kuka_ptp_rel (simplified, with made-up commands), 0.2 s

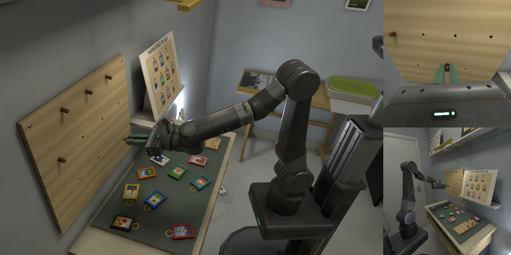R joints -8 22 88 66 -24 -66, 690 -27 335, 96 -25 -16, -24 -97 9, 11. Torso joints 419. Base. Camera 574 741 953, -10 -80 -59, -100 8 6

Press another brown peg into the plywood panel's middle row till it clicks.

PTP_REL {A1 -3.67, A2 3.30, A3 -6.23, A4 3.89, A5 -5.77, A6 -2.71}
GRIP(0.2)
